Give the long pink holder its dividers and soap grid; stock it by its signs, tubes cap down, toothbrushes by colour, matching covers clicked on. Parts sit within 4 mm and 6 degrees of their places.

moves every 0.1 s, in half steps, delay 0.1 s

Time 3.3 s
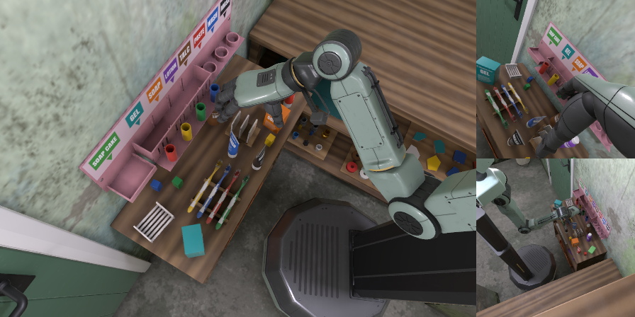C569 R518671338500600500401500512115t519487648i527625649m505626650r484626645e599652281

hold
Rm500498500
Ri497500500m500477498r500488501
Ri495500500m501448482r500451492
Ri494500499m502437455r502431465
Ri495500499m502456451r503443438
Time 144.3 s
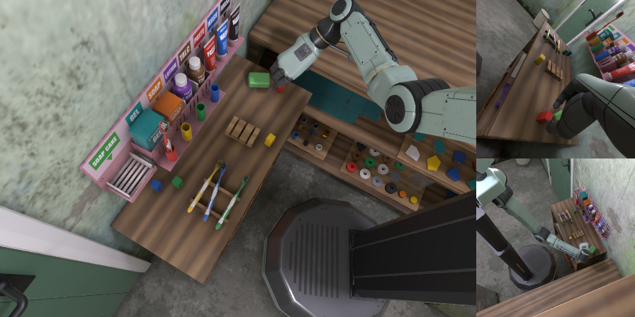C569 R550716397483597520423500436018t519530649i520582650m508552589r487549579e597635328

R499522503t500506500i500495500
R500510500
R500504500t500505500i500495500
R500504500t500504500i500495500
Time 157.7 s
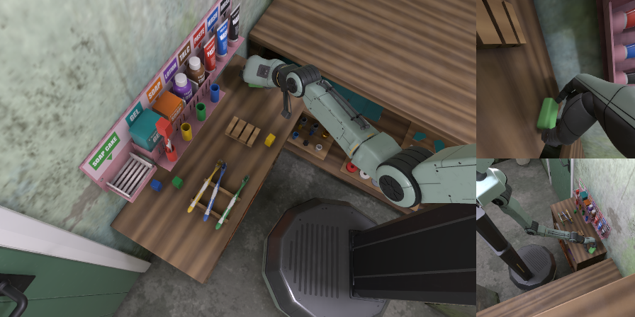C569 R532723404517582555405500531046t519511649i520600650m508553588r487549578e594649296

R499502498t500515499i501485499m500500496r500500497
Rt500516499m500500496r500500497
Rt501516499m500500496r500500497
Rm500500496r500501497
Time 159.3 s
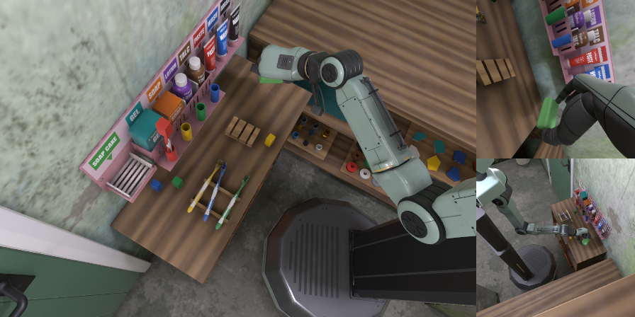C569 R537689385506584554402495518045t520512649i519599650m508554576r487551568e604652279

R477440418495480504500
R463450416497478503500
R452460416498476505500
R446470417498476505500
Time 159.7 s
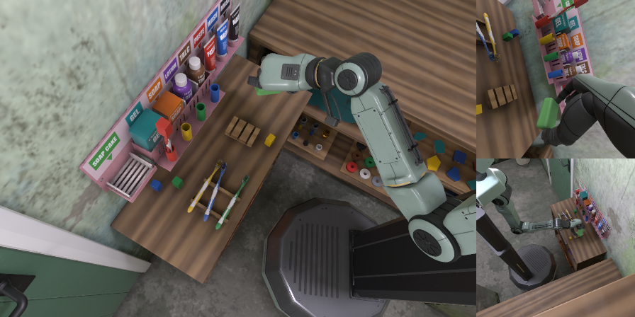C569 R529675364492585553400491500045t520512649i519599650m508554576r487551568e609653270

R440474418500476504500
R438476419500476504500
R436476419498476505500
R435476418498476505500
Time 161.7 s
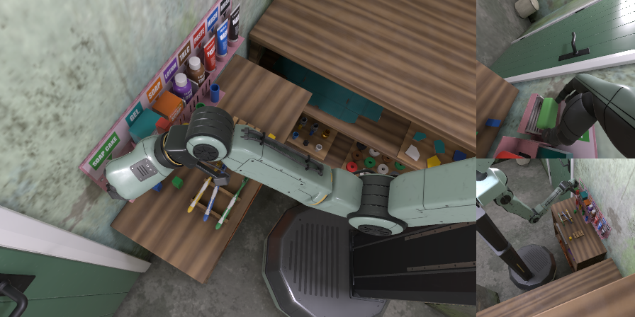C569 R452670304462582543425500434045t520512649i520599650m508554576r487551568e574647281

R491504504
R496502502500500500500
hold
hold
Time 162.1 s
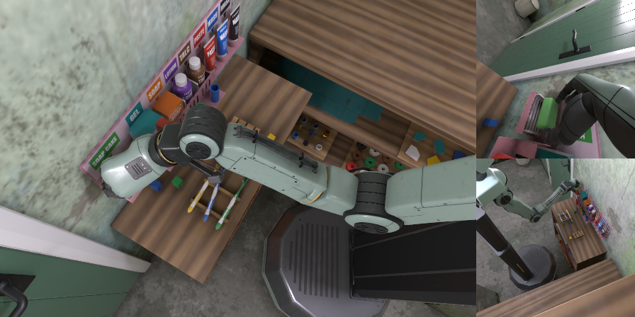C569 R450671305462582543425500434045t520512649i520599650m508554576r487551568e571646282

hold
R499502503500496500500
R495508504498492501500
R495516504
R498520501500498500500
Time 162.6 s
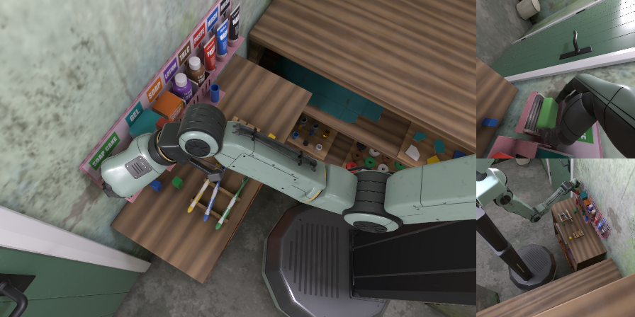C569 R450672305461582541427499431045t520512649i520599650m508554576r487551568e571645283

R502520499
R502518499
hold
hold
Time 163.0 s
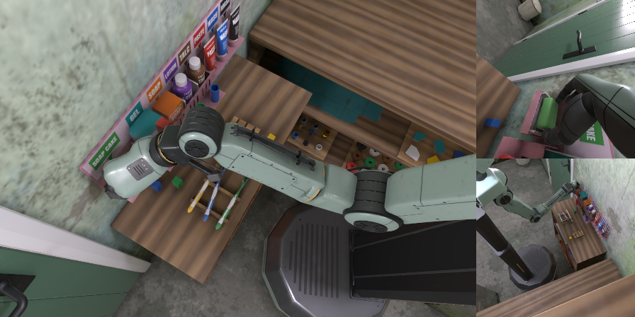C569 R450676305460582541428499431045t520512649i520599650m508554576r487551568e572646283

R500500500
hold
Rt500511499i500488499
Rt500504500i500496500
Rt500499500i500501500
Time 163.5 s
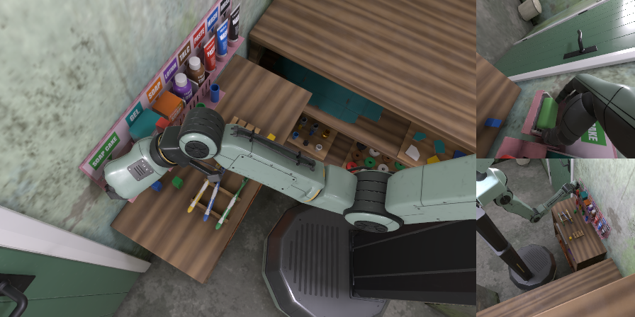C569 R450677305460582541428499431046t520512649i519599650m508554576r487551568e572646283

hold
Rt500499500
Ri501501500
R500500500t500497500i500503500m500499503r500499503
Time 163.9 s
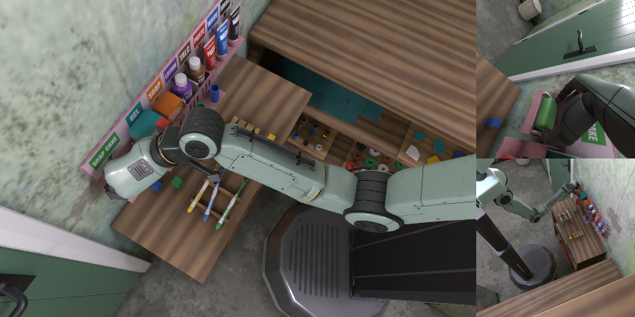C569 R450677305460582541428499431048t520510649i520601650m508554576r487551568e572646283

Rt500497500i500504500m500500507r500499506
Rm500500507r500499506
Rm500500507r500499506
R503500497m499499506r500499506
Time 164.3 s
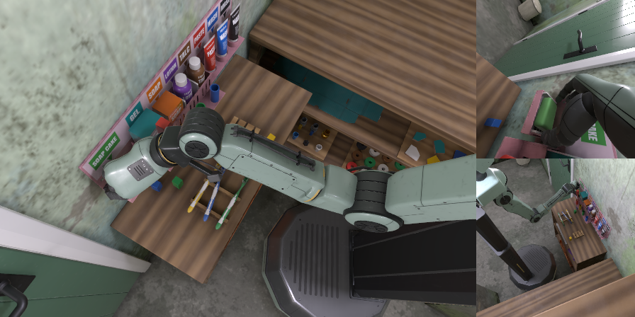C569 R450677305460582541428499431052t520508649i520604650m508553582r487550573e572646283

R517498483m499499505r500499505
R534496469m500500503
R552486469494508501500
R568480480485516500500t500502500i500498500
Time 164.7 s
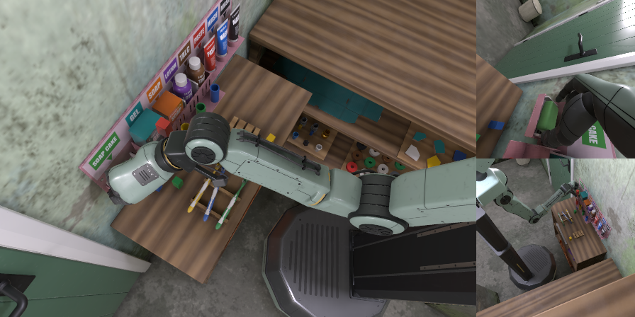C569 R453676302460582541428499431052t520508649i520605650m508552589r487549580e576647281

R569480492478522499500t500506500i500495500
R565486503475526498500t500509500i500492500
R556498512476526500500t500511500i500490500
R549514515476526500500t500511500i500490500
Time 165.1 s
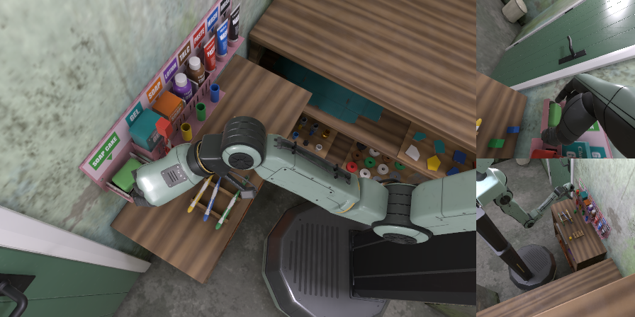C569 R468673299466588534418490444044t520513649i520600650m508553589r487549580e588651278

R542526520475526498500t500510500i500489500
R537534523475526498500t500509500i500489500
R535540523476526500500t500509500i501489500
R533542524476526500500t500509500i501490500
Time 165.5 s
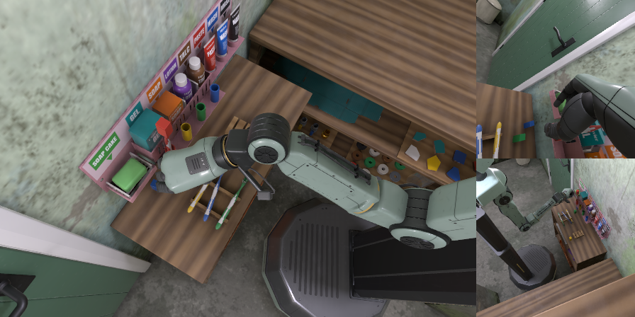C569 R478678303472593522409481464024t520526649i520586650m508553589r487549580e598652276

R533544524476526500500t500510500i500494500
R531546525476526500500t500509500i500495500
R531546525478526499500t500503500i500495500
R534546526478526499500i500498500
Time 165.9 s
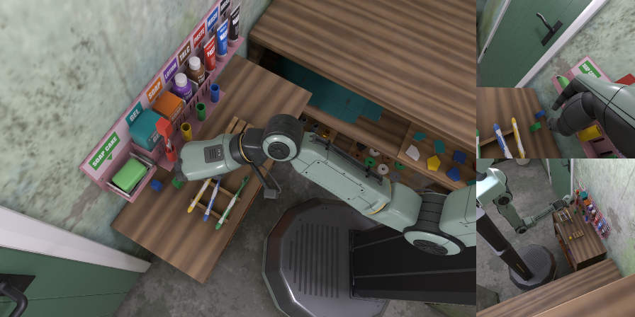C569 R486688308474596509404476487008t520538649i521576650m508553589r487549580e605653273

R534546526476526500500t500504499i501495499m500500499r500500499
R534546526476526500500t500501500i500499500m499500500r500499500
R531546525478526499500t500502499i500498499
R533546524478526499500t500500501i500501500m500500501r500500501
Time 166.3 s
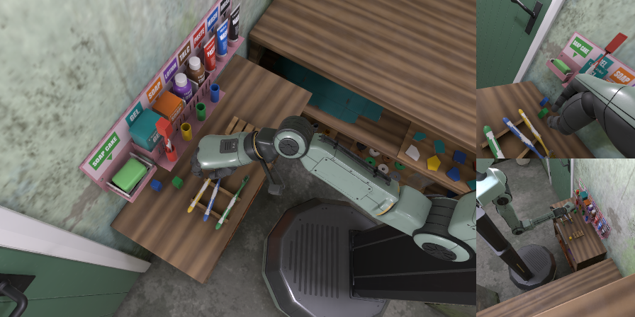C569 R493698313475597496404476511002t520540648i521571650m508553589r487548579e610653271

R533546524476526500500
R533544524476524500500
R527538520481520498500
R520528515487516500500t500500499
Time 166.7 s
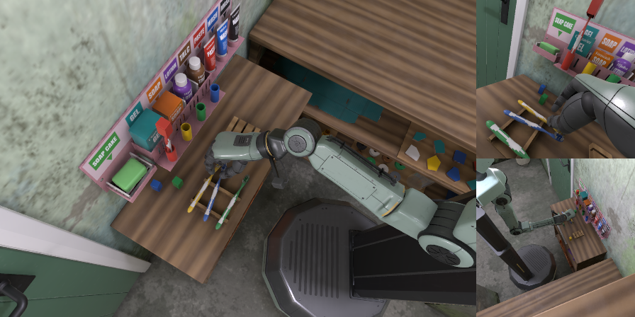C569 R501708318473595482408480534003t520540649i521572650m508553590r487548580e612653268

R513518509493510499500
R507508506497504499500
hold
R500502500
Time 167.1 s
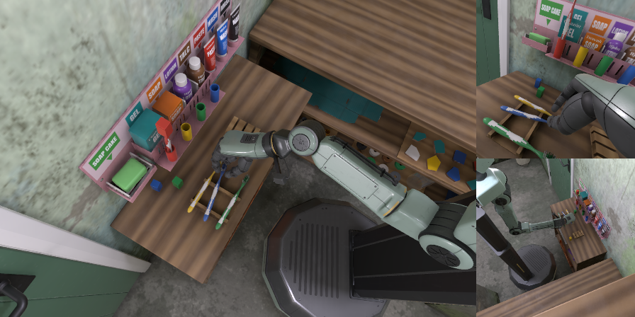C569 R504712320472593478411483543003t520540648i521572650m508553590r487548580e612653268

hold
hold
R497520497
R495542494499502498500
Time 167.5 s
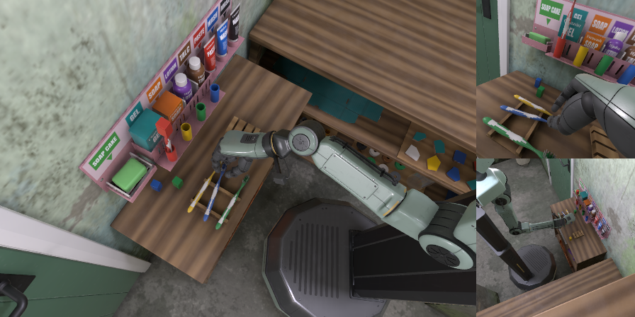C569 R504713320472593478411483543003t520540648i521572650m508553590r487548580e612653268

R493546494
R494536496
R497522497
R499512498t500501500
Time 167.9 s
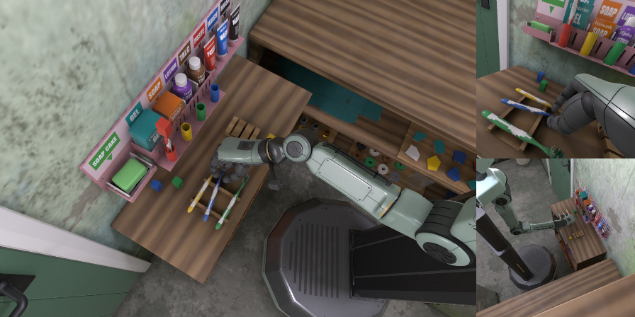C569 R502722319472593478411484543003t520540648i521572650m508553590r487548580e611653269

R498506501t500504500i500497500
R496502502
Rt499504500i500496500
Rt500503500i501496500
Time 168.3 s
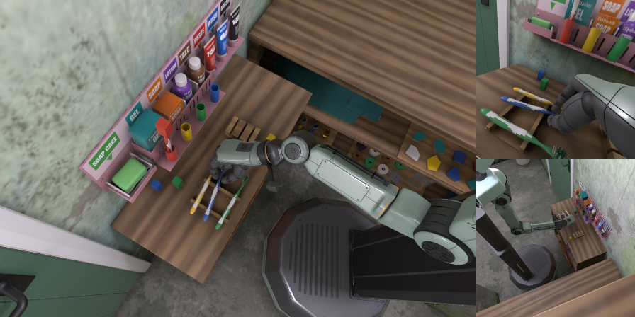C569 R502723319472593478411484543000t520544648i522569650m508553590r487548580e610653270

Rt500504500i501496500
Rt500502499i500498499r500500499
Rt501505498i501495498m500500497r500500497
Rt501509497i501492497m500499496r500500496
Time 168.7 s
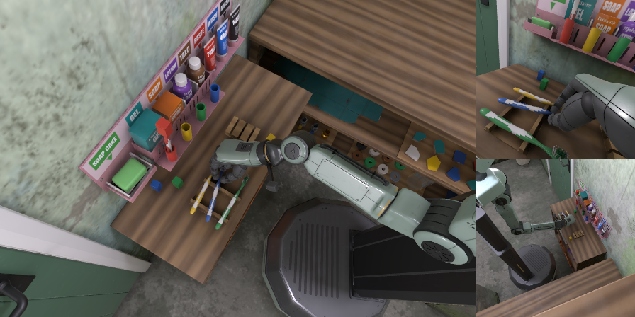C569 R502723319472593478411484543000t519545649i522568650m508553590r487548580e610653270

Ri501492497m500500496r500500496
Rt501509497i501492497m500500496r500500496
Rm500500496r500500497
R500496500m500500496r500500497
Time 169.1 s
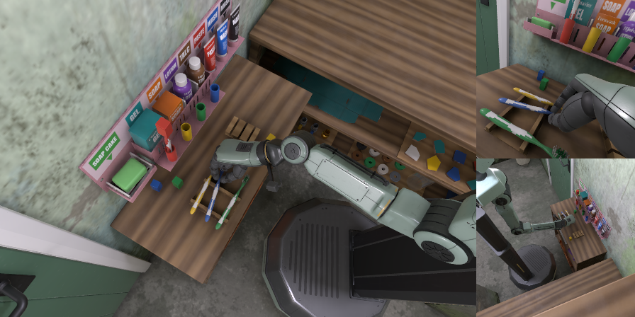C569 R502723319472593478411484543000t519546648i522567649m508553585r487548575e610653270

R500472500m500500496r500501497
R500444500502498499500
R501428506510494502500m500500496r500501497
R500426513518490505500
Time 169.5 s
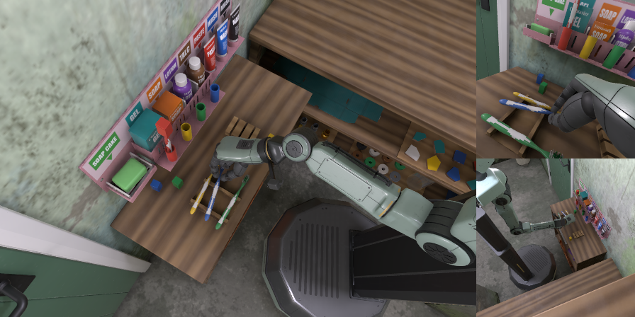C569 R502717319473594478411484543000t519546648i522567650m508553580r487549571e611653269

R499434518525486506500m500501497r500501498
R499444522528484509500
R500450524530482508500r500502499
R500450524532482507500
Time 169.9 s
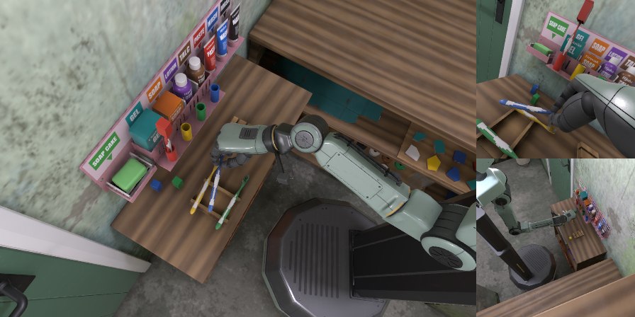C569 R502702323469595493409473530000t519546648i522567650m508554576r487550568e613652267

R499450522533482509500
R501450522531482510500
R502452523530482508500
R500452524530482508500
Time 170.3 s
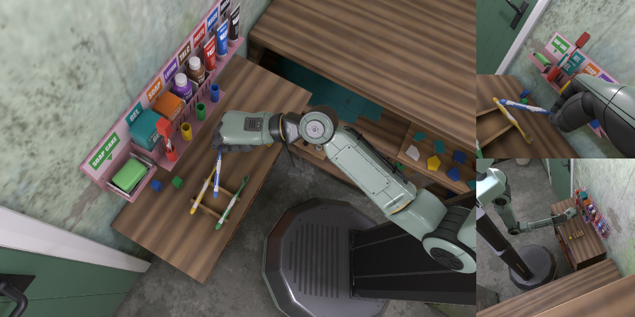C569 R502691329463592511408462509000t519546648i522567650m508554576r487552568e614652266

R500452524532482507500
R500452524533482509500
R500452524531482510500
R500452524530482508500
